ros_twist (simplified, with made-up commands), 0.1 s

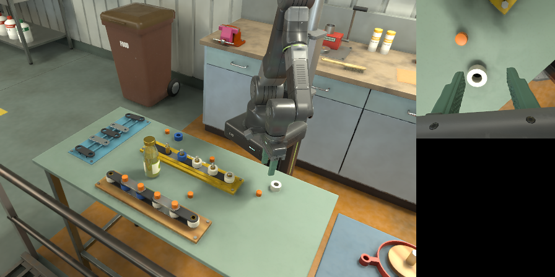R 320 259 958, 0 -1 -100, -45 -89 0, 51. Base. Camera 1015 736 1689, -52 -60 -61, -77 64 3

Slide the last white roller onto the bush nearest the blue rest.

twist: {linear: {x: -0.073, y: 0.103, z: -0.157}, angular: {x: 0.00, y: 0.00, z: 0.00}}
gripper: {position: 0.051}
cmd_vel: {linear: {x: 0.000, y: 0.000}, angular: {z: 0.00}}
